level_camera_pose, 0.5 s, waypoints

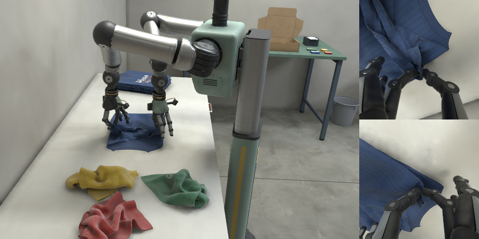R -64 751 1564, 0 100 1, 55 1 -83, 0, tips 0 -5 145, 23 78 145, 0 12 144, -23 77 145. L -279 747 1568, 0 100 0, -59 -1 -80, 1, tips 0 14 145, 23 -78 145, 0 -4 147, -23 -78 145. Base. Camera 1625, 2 41 91, 100 -5 0
R484688641500600501555501417000t500500500i500500500m500500500r500500500 L430687642500600500441499420001t500500500i500500500m500500500r500500500 B500500500

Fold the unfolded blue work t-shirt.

R484695634500600500564500423000t500525484m500465480 L430694635499600500433500426000t500472485m500538471r500499500
